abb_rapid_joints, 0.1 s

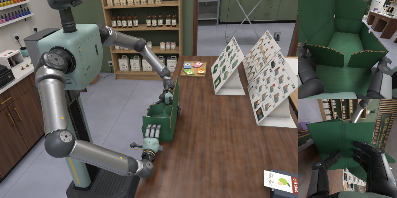R joints 47 56 -92 82 5 66 50, 477 -141 84, -1 100 4, -1 -4 100, 28, tips 0 -23 145, 23 23 147, 0 22 146, -23 23 147. L joints 47 54 -85 89 -19 44 128, 472 95 39, 1 -97 -24, -100 -2 4, 126, tips 0 89 137, 23 -94 133, 0 -89 137, -23 -88 138. Torso joints 742. Base. Camera 707 -989 819, -24 82 -53, 97 23 -8
T_ROB_R: MoveAbsJ [47.5,55.5,-91.8,81.7,4.9,65.7,49.8], vmax, fine, tool0;
T_ROB_R: g_MoveTo 27.6;
T_ROB_R: Set_thumb [0.0,-23.0,144.6];
T_ROB_R: Set_index [23.0,23.0,146.6];
T_ROB_R: Set_middle [0.0,22.3,146.4];
T_ROB_R: Set_ring [-23.0,22.8,146.7];
T_ROB_L: MoveAbsJ [46.6,54.3,-84.9,89.2,-18.5,44.5,128.4], vmax, fine, tool0;
T_ROB_L: g_MoveTo 126.1;
T_ROB_L: Set_thumb [0.0,89.2,136.6];
T_ROB_L: Set_index [23.0,-94.5,133.3];
T_ROB_L: Set_middle [0.0,-88.7,137.3];
T_ROB_L: Set_ring [-23.0,-87.9,138.2];
Set_torso [742.4];
Set_base [0.0,0.0,0.0];

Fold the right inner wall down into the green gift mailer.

T_ROB_R: MoveAbsJ [49.7,56.4,-93.6,83.6,3.3,63.4,49.1], vmax, fine, tool0;
T_ROB_R: g_MoveTo 31.4;
T_ROB_R: Set_thumb [0.0,-27.0,145.6];
T_ROB_R: Set_index [23.0,23.3,146.3];
T_ROB_R: Set_middle [0.0,22.6,146.4];
T_ROB_R: Set_ring [-23.0,22.4,146.2];
T_ROB_L: MoveAbsJ [46.6,54.2,-84.9,89.1,-18.5,44.5,128.4], vmax, fine, tool0;
T_ROB_L: Set_thumb [0.0,87.7,137.6];
T_ROB_L: Set_index [23.0,-94.9,132.9];
T_ROB_L: Set_middle [0.0,-86.5,138.2];
T_ROB_L: Set_ring [-23.0,-87.2,138.6];
Set_base [0.0,-0.1,0.0];
